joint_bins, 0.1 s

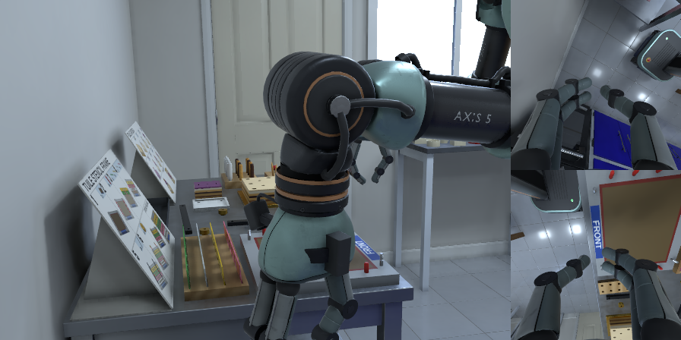R joints -10 26 127 28 -112 15, 346 -297 199, 1 0 -100, 100 3 1, 17, tips 0 -17 146, 12 17 147, -12 16 146. L joints 41 21 56 21 -96 20, 609 416 195, 5 -8 -100, -86 -51 0, 12, tips 0 15 145, 12 -14 146, -12 -14 146. Torso joints 932. Base. Camera 667 814 450, -5 -98 -20, -100 6 -3

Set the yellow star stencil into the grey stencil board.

128 124 130 124 125 126 33 128 128 128 128 128 128 128 128 128 128 129 127 130 129 127 24 128 128 128 128 128 128 128 128 128 128 127 107 121
